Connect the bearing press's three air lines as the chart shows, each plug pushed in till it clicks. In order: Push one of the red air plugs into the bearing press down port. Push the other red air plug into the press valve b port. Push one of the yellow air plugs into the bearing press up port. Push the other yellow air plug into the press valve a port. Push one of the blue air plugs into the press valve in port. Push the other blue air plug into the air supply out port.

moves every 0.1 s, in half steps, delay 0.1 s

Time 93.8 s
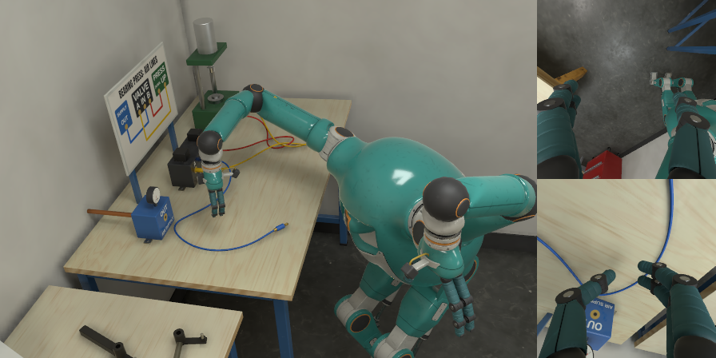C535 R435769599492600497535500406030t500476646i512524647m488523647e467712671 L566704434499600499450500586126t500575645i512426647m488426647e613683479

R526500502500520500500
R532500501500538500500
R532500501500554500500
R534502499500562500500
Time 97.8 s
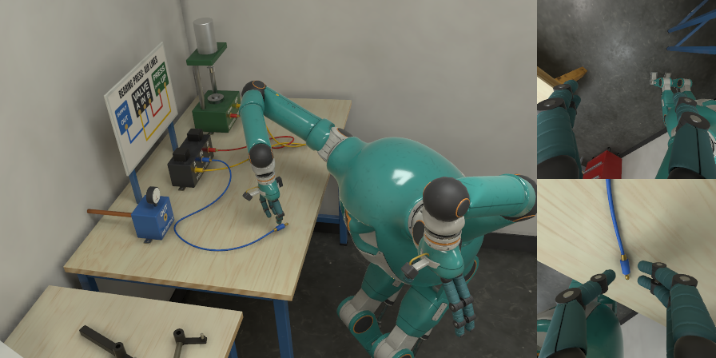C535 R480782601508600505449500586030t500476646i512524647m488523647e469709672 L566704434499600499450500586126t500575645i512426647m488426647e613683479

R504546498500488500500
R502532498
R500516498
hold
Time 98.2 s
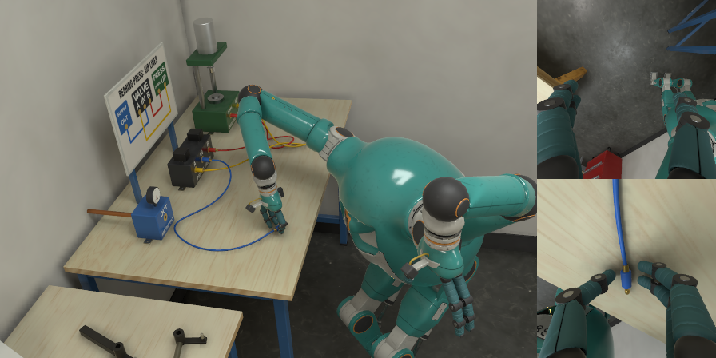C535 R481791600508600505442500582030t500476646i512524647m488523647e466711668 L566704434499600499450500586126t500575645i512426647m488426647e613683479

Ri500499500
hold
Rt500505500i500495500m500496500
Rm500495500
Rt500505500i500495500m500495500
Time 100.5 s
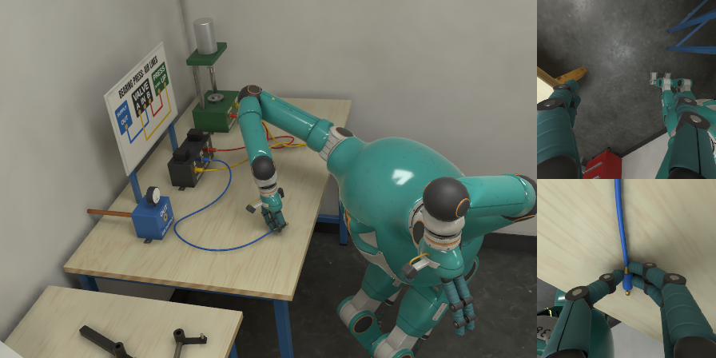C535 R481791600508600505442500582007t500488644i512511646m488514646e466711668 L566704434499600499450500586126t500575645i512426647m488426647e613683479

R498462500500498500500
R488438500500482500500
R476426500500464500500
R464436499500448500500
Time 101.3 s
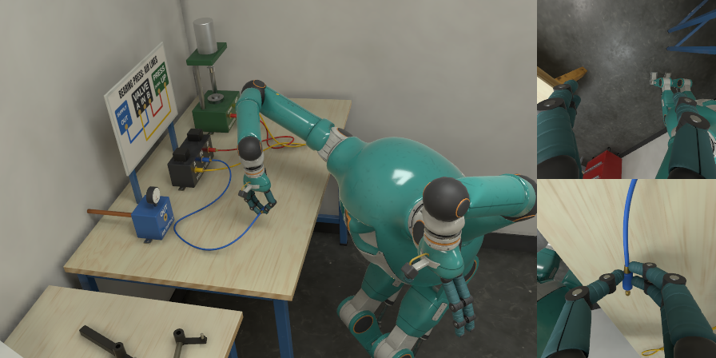C535 R470772600504600508410500543007t500488644i512511646m488514646e469708671 L566704434499600499450500586126t500575645i512426647m488426647e613683479

R434496501500430502500e492512496
R434500501500428502500e492512496
R434504501500428502500
R434504501500430502500
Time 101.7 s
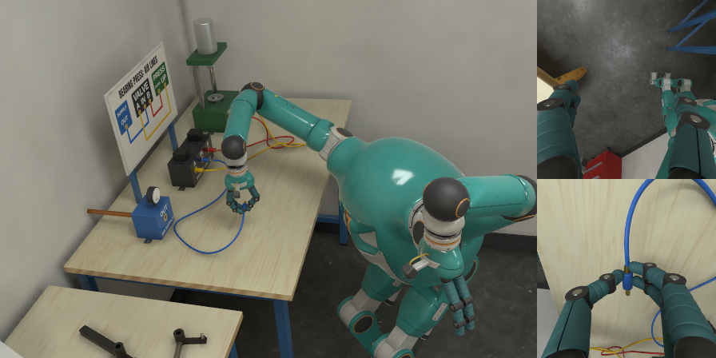C535 R455771601500600509400500491007t500488644i512511646m488514646e467710670 L566704434499600499450500586126t500575645i512426647m488426647e613683479

R436502501500430500500
R434502501500428500500
R434504501500428502500
R434506503498430502500
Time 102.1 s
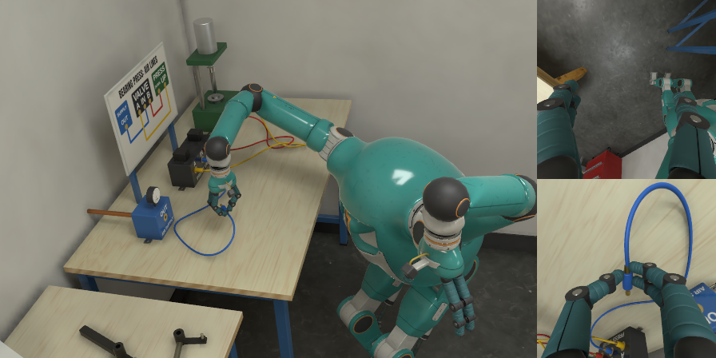C535 R441771601495600507419501441007t500488644i512511646m488514646e466710668 L566704434499600499450500586126t500575645i512426647m488426647e613683479

R434508503498430500500
R426510505500430500500
R418516507500436502500e486514482
R414524509500460502500
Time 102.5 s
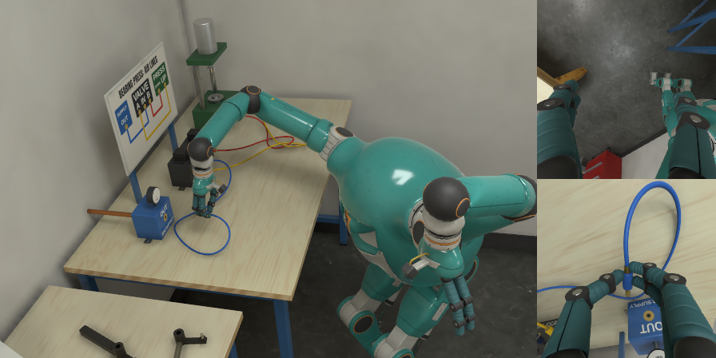C535 R425773601493600503460500408007t500488644i512511646m488514646e465711666 L566704434499600499450500586126t500575645i512426647m488426647e613683479

R418528513
R436524511500496502500
R460518509
R482510502
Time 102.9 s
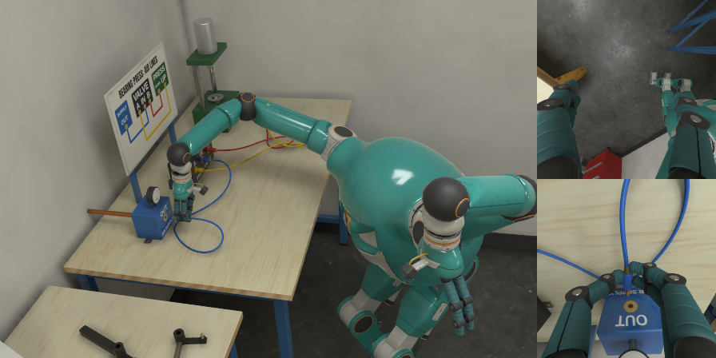C535 R408779604492600502478500403007t500488644i512511646m488514646e461714660 L566704434499600499450500586126t500575645i512426647m488426647e613683479

hold
R500500500
hold
hold
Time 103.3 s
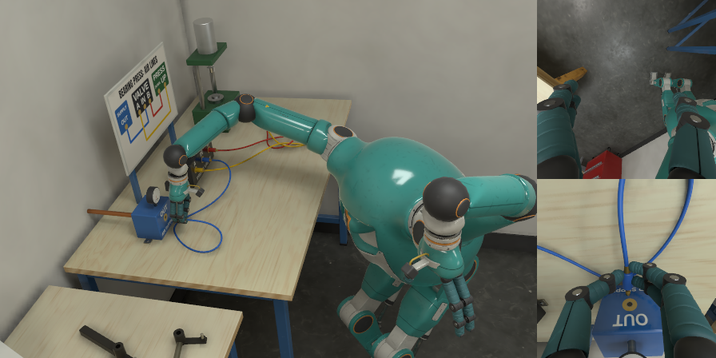C535 R406780604491600502478500403007t500488644i512511646m488514646e461714659 L566704434499600499450500586126t500575645i512426647m488426647e613683479

R492498502500498500500
R482496502500496500500
R480498504
R480500504
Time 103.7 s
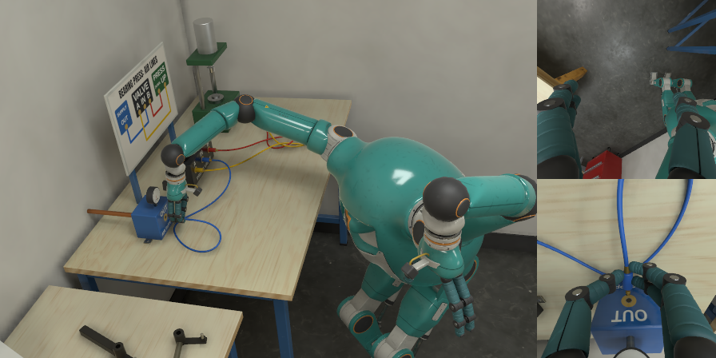C535 R403779604491600502479500402007t500488644i512511646m488514646e460715658 L566704434499600499450500586126t500575645i512426647m488426647e613683479

R482500504
R484500504
R484500504
R482500504
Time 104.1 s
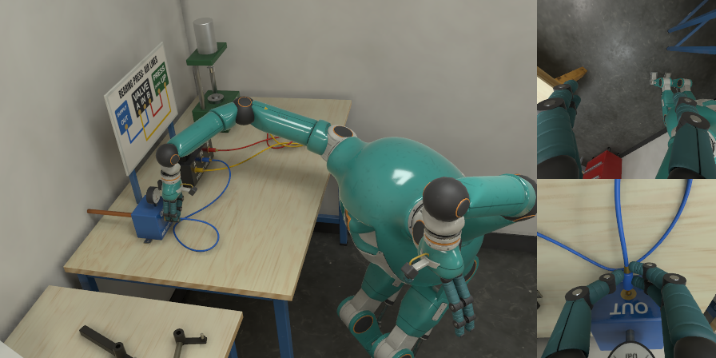C535 R400779605491600501480500402007t500488644i512511646m488514646e459715656 L566704434499600499450500586126t500575645i512426647m488426647e613683479

R480500506
R478502506
R478502506500500502500
R476500508
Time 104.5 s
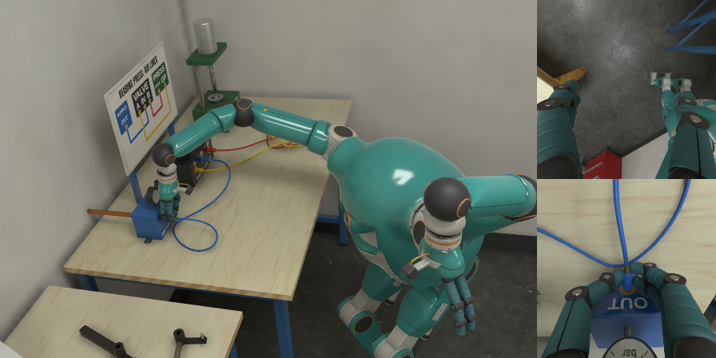C535 R397779606492600502480500402007t500488644i512511646m488514646e459716654 L566704434499600499450500586126t500575645i512426647m488426647e613683479

R478502506
hold
R490502504
R496502502
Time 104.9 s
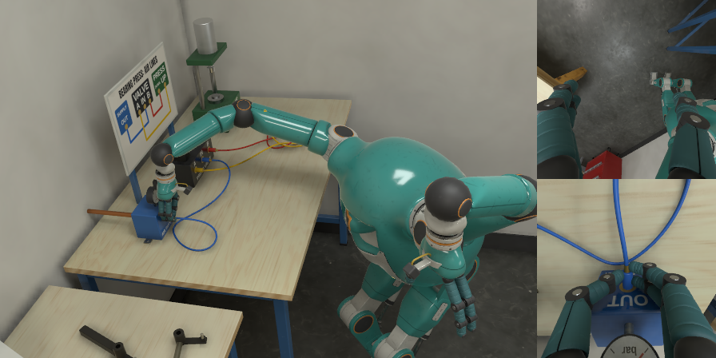C535 R396779606492600501480500402007t500488644i512511646m488514646e458716653 L566704434499600499450500586126t500575645i512426647m488426647e613683479

R502502500
R506502500
R506502500
hold
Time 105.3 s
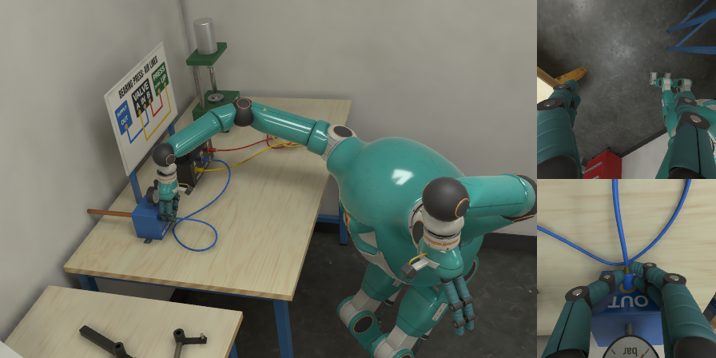C535 R397779606491600501480499402007t500488644i512511646m488514646e459715654 L566704434499600499450500586126t500575645i512426647m488426647e613683479

hold
R502500500t500521489i500484492m500482492
Rt500505496i500498497m500496497
R500500500t500487500i500514500m500511499
R502498500t500480501i500518501m500516500
R508484498t500479502i500519502m500517501
R518470496t500489501i500511501m500510501
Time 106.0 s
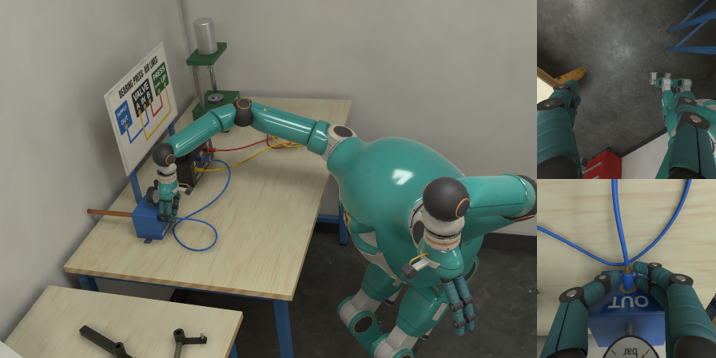C535 R397779606491600501480500402025t500479644i512520646m488521646e459715654 L566704434499600499450500586126t500575645i512426647m488426647e613683479

R544460489i500504500m500504500
R570456483
R594454478500500498500t500501500
R606456474
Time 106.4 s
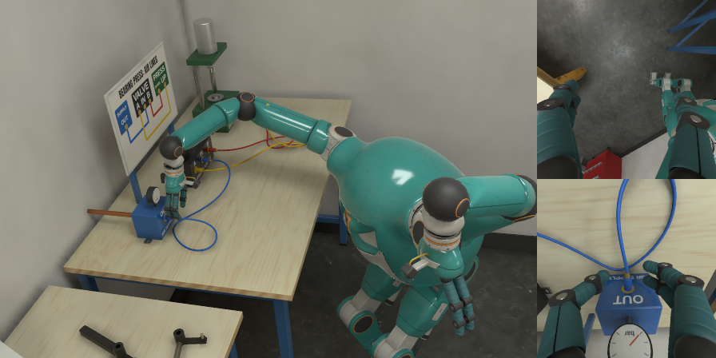C535 R406771604490600502480500402046t500468645i512530647m488531646e462712659 L566704434499600499450500586126t500575645i512426647m488426647e613683479

R606456474e517492530
R594458478m500499500
R570468483
R546478487
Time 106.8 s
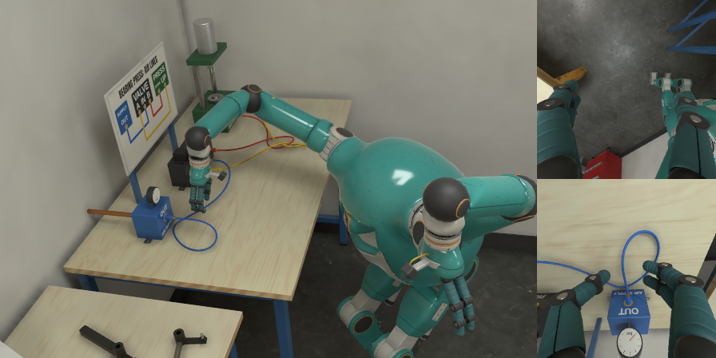C535 R428762599490600502480500402045t500469645i512530647m488531646e466709666 L566704434499600499450500586126t500575645i512426647m488426647e613683479

R522488494
hold
R500500500
hold
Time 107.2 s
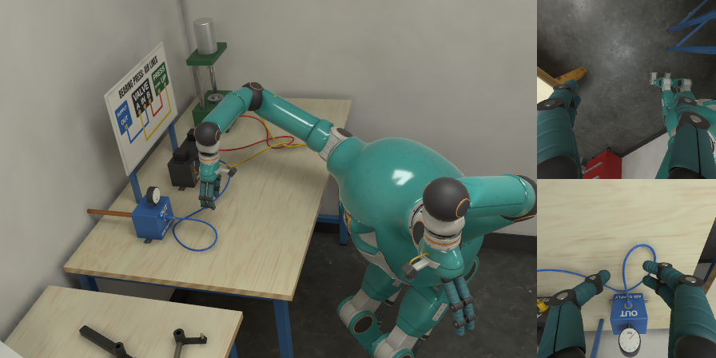C535 R434758597491600502480500402045t500469645i512530647m488530646e466708666 L566704434499600499450500586126t500575645i512426647m488426647e613683479

hold
hold
hold
hold
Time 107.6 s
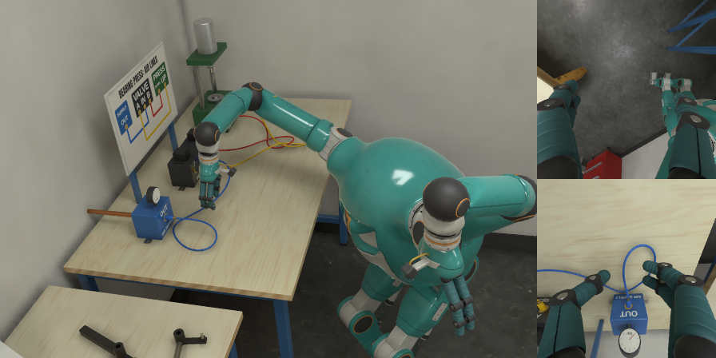C535 R434759597491600502480500402045t500469645i512530647m488530646e466708666 L566704434499600499450500586126t500575645i512426647m488426647e613683479

hold
hold
hold
hold
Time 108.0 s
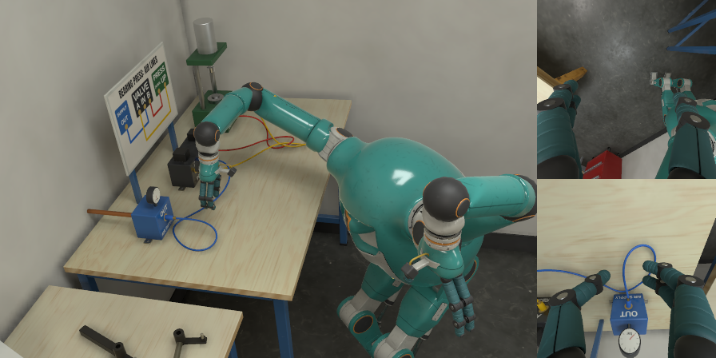C535 R434759597491600502480500402045t500469645i512530647m488530646e466708666 L566704434499600499450500586126t500575645i512426647m488426647e613683479

done
